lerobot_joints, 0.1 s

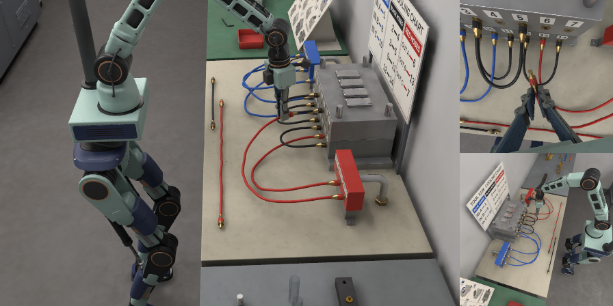R joints 2 29 -8 98 8 49 -36, 553 -68 149, 8 2 -100, 37 -93 1, 9. Torso joints 387. Base. Camera 384 -1483 1095, 0 79 -61, 100 -2 -3
{"j1.pos": 2.0, "j2.pos": 29.2, "j3.pos": -8.5, "j4.pos": 97.7, "j5.pos": 8.1, "j6.pos": 49.1, "j7.pos": -36.0, "grip.pos": 7, "t1.pos": 386.7, "forward.pos": 0.0, "left.pos": 0.0, "turn_left.pos": 0.0}

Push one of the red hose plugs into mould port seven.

{"j1.pos": 1.4, "j2.pos": 33.8, "j3.pos": -12.1, "j4.pos": 89.5, "j5.pos": 9.4, "j6.pos": 52.2, "j7.pos": -24.9, "grip.pos": 0, "t1.pos": 386.7, "forward.pos": -0.1, "left.pos": 0.0, "turn_left.pos": 0.0}
